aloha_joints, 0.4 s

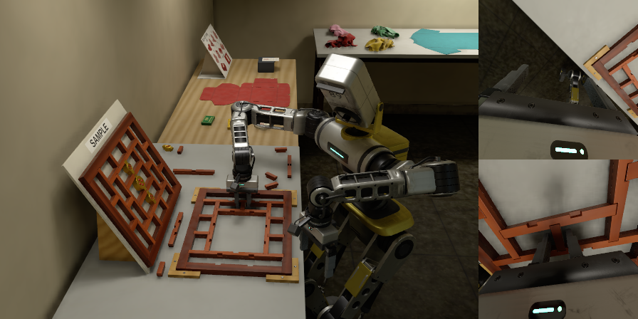R joints 92 49 -99 118 -92 83 9, 382 -175 18, 0 0 -100, 87 -50 0, 29. L joints -27 125 30 100 120 -83 26, 412 351 179, 0 0 -100, 0 -100 0, 110. Torso joints 344. Base. Camera 1000 1195 1028, -36 -80 -48, -91 42 -2
[-0.464, 2.186, 0.522, 1.751, 2.103, -1.455, 0.447, 1.00, 1.607, 0.857, -1.722, 2.056, -1.607, 1.448, 0.150, 0.26, 0.344, 0.000, 0.000, 0.000]

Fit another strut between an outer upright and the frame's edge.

[-0.473, 2.180, 0.515, 1.763, 2.091, -1.437, 0.453, 1.00, 1.658, 0.929, -1.676, 2.112, -1.546, 1.509, 0.129, 0.26, 0.352, 0.000, 0.000, 0.000]
